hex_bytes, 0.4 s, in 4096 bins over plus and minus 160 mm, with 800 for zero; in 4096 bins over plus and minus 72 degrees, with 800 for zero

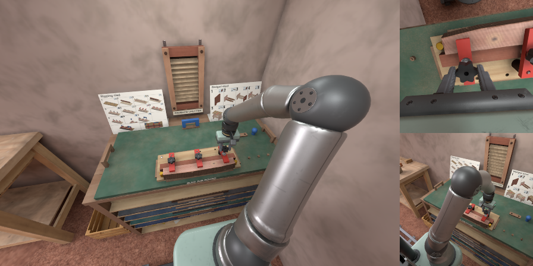R 140 571 476, 0 100 0, -99 0 -13, 40. Base. Camera 719, 0 69 72, 100 0 0

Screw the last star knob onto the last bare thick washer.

8067F989F800800800BAB800800800
